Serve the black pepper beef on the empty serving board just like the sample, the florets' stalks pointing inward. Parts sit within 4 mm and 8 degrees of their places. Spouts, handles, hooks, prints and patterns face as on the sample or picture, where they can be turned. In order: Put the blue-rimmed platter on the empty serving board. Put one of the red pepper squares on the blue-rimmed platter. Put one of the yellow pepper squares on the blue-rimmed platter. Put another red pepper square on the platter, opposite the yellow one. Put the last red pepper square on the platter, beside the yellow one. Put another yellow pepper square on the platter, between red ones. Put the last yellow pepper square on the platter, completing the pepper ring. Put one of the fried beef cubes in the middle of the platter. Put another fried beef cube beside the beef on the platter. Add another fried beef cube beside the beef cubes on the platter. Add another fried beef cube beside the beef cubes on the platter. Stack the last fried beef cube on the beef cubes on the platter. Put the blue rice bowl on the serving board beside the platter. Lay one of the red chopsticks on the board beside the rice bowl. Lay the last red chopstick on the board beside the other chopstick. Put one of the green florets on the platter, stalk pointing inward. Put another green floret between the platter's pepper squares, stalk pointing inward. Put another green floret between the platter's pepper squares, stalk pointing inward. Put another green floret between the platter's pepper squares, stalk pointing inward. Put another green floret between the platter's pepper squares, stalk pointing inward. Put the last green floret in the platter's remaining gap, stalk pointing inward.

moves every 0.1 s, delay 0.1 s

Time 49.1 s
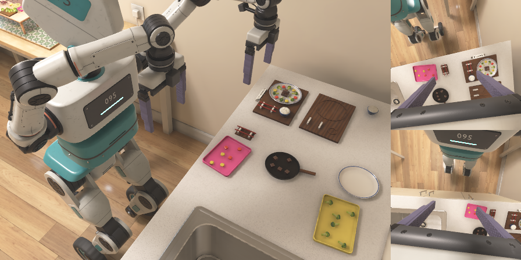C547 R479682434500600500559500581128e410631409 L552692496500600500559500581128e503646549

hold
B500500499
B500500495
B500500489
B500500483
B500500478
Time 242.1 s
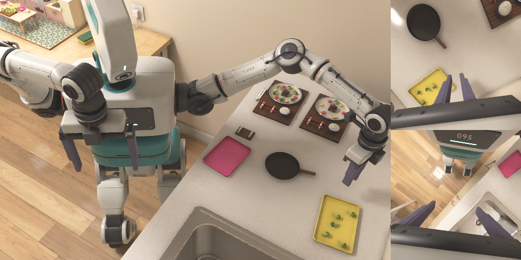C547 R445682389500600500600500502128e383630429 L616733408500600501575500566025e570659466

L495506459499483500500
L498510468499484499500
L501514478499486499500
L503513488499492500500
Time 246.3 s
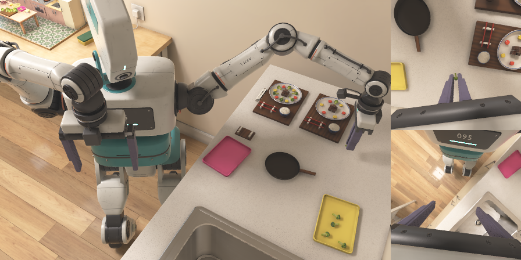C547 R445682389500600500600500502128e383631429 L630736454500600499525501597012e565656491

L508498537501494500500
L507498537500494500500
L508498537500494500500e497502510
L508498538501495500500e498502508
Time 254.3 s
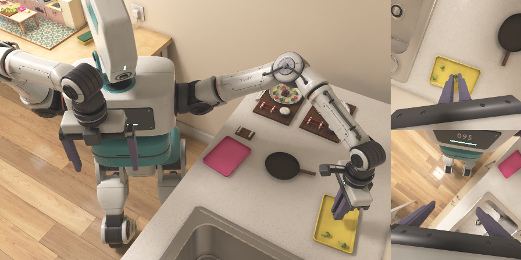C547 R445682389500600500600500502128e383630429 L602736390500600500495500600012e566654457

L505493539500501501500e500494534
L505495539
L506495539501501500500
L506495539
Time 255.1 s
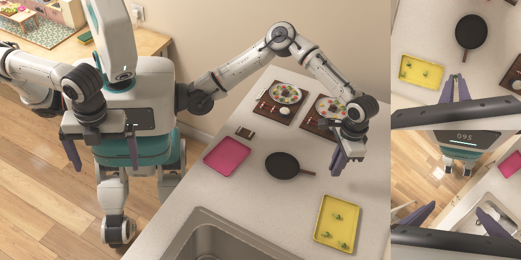C547 R445682389500600500600500502128e383630429 L608731425500600499497501600012e562650486

L506497539
L506498539501501500500e493506528
L506498539501501500500e493508528
L505499539500502500500
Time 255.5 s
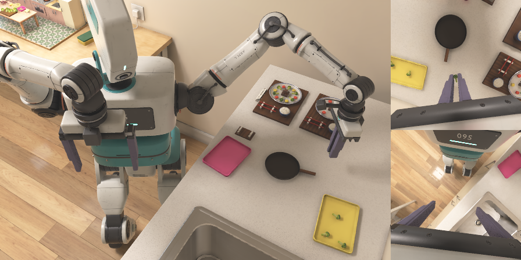C547 R445682389500600500600500502128e383631429 L610730442500600499499501600012e559652498

L506499540
L505499539501501500500e493510524
L506499539501501500500e494512524
L506500539501501500500
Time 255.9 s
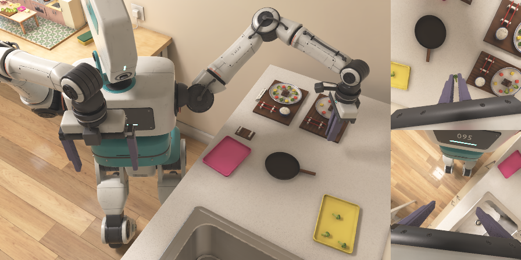C547 R445682389500600500600500502128e383630429 L613730460500600499502501600012e555656510

L506500539501501500500
L506501539501501500500
L506502539500501500500
L506502539500501500500
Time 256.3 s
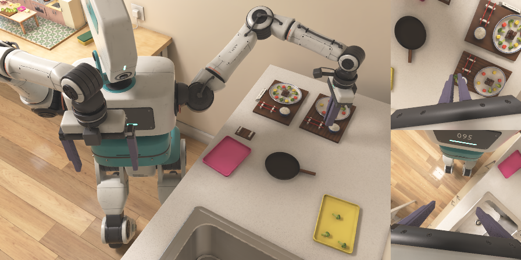C547 R445682389500600500600500502128e383630429 L616730477500600500503500600012e551658517

L506502539501501500500
L506503539501501500500
L505505539e495517515
L505508535e498525517
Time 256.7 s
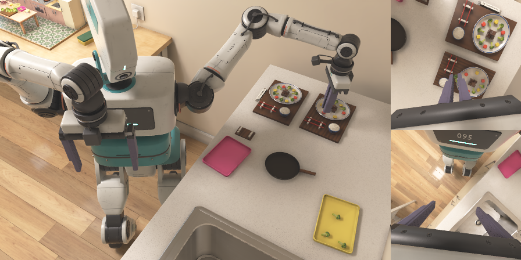C547 R445682389500600500600500502128e383631429 L618731495500600500505500600012e548663523

L504512528e499524514
L503514518e499517509
L501513508
L500509501
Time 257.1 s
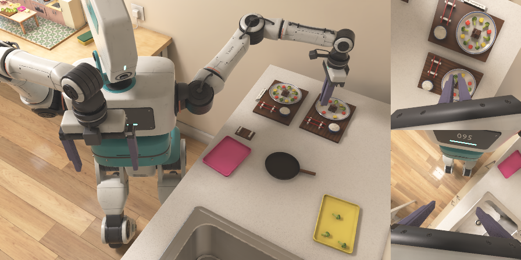C547 R445682389500600500600500502128e383630429 L620737505500600500505500600012e548671528

hold
L500501499
hold
hold
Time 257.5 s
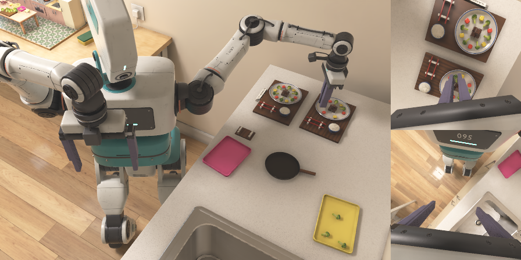C547 R445682389500600500600500502128e383630429 L620738505500600500505500600012e549672528

L501503500500501500500
L502506500
L502508500
L501508500
L500506500
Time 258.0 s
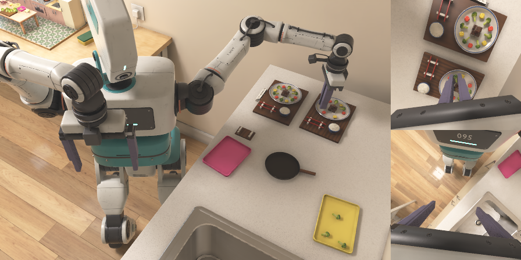C547 R445682389500600500600500502128e383630429 L621741505500600500506500600012e549673528

L500503500500500500505
hold
hold
hold
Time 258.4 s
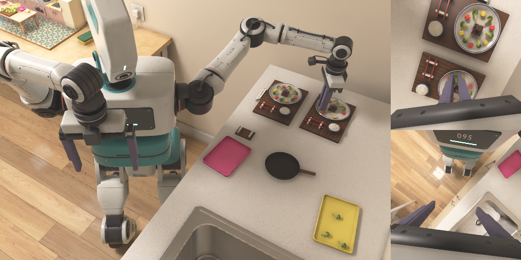C547 R445682389500600500600500502128e383630429 L621742505500600500506500600017e549674528

hold
hold
L500495498500500500508
L499490494
L497490483500501500500
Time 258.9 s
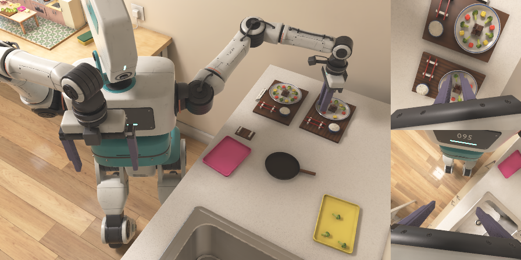C547 R445682389500600500600500502128e383630429 L621741505500600500506500600025e549673527

L495492469500503500500
L494493457500504500500
L494494451500504500500
L493496449500505500500
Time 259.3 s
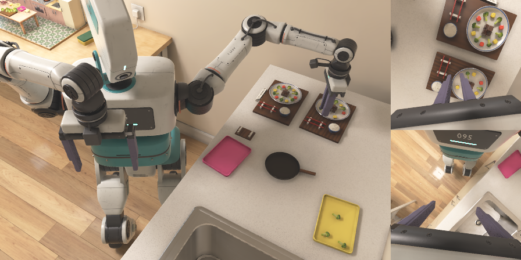C547 R445682389500600500600500502128e383630429 L618737490500600500510500599025e552670523

L493496448499506500500
L493496448499508500500
L493497448499508500500
L493498448500508500500
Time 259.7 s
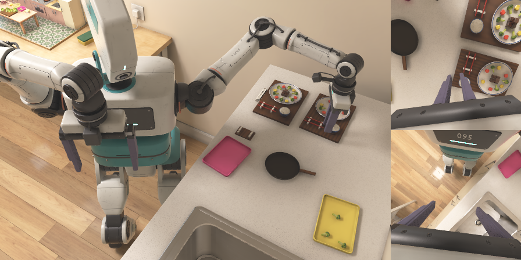C547 R445682389500600500600500502128e383630429 L615735467500600500520500598025e559668515

L493498448500509500500
L493498448499509500500
L494498448499509500500
L494499448499509500500
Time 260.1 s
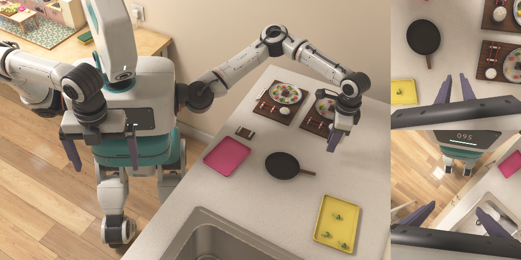C547 R445682389500600500600500502128e383630429 L612734443500600500533500594025e568670502

L493500448499509500500
L493499448500509500500
L494499449500508500500
L495501454499506500500
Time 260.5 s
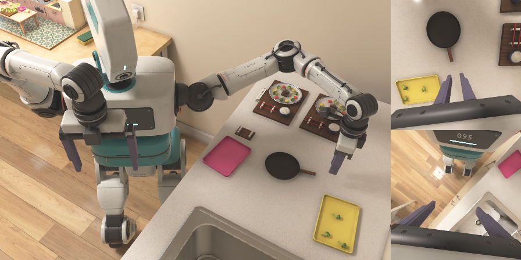C547 R445682389500600500600500502128e383630429 L608734420500600501546499589025e576677484

L496501460499505499500
L497500466499504499500e510542464
L498501478e508544469
L499501487499501500500e502533475
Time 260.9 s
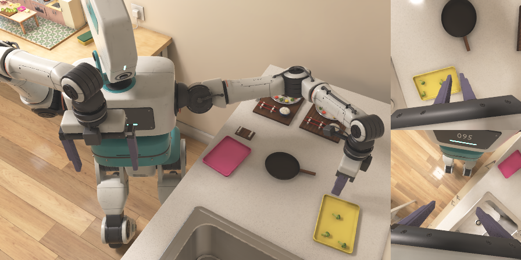C547 R445682389500600500600500502128e383631429 L606735404500600500552500585025e580693469

L499499490e500519483
Re500499500 L499500491500501500500e499507488
L499500491e500501491
Re499500500 L499500491500501500500e499499491
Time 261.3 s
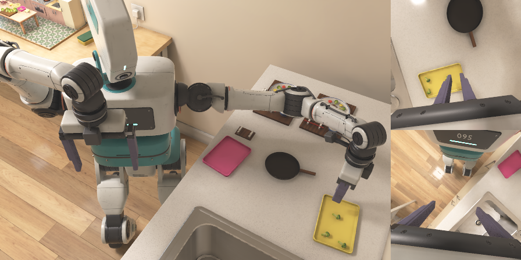C547 R445682389500600500600500502128e383630429 L606735400500600500553500585025e580698463

L499501491e500501492
L500500491500501499500e500502492
L499500491e500501492
L499502489500501500500e500501491
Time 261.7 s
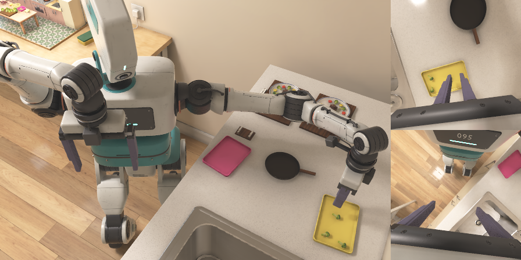C547 R445682389500600500600500502128e383630429 L605735396500600500554500584025e579698459

L500507485
L502511484500501500500
L502513489
L502510496
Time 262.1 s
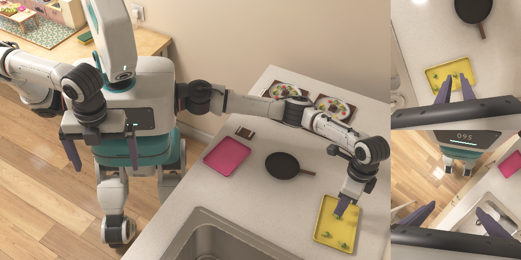C547 R445682389500600500600500502128e383630429 L605738390500600500555500583025e578700453

L502505499
hold
L500500500
hold
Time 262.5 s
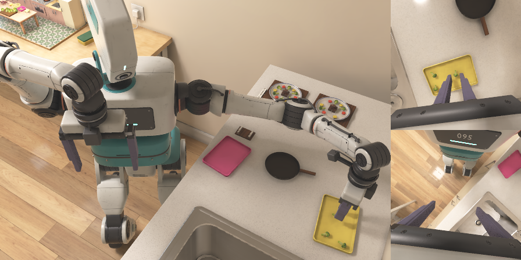C547 R445682389500600500600500502128e383630429 L606740389500600500555500583025e578700454

L500501500499501500497
L500505501499502500500
L500509501500502500500
L500510501500502500500
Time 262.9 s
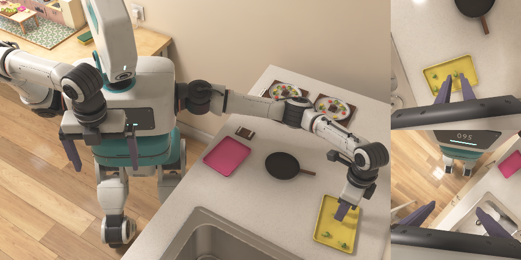C547 R445682389500600500600500502128e383630429 L606743390500600500557500582024e579700455

L500508500
L500505500500500500497
L500503500
L500502500
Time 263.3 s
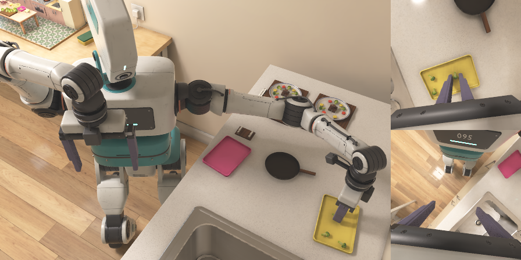C547 R445682389500600500600500502128e383630429 L606745390500600500558500582019e579700456

hold
hold
L500500499500500500497
L500500500500500500496
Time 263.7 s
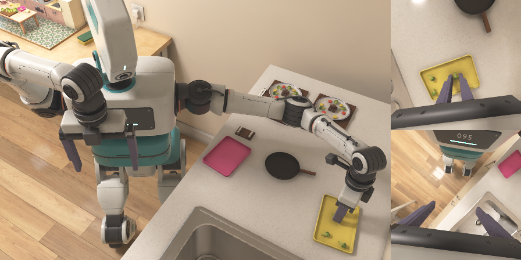C547 R445682389500600500600500502128e383630429 L606745390500600500558500582016e579701456

hold
L500500500500500500497
hold
L500500500500500500497
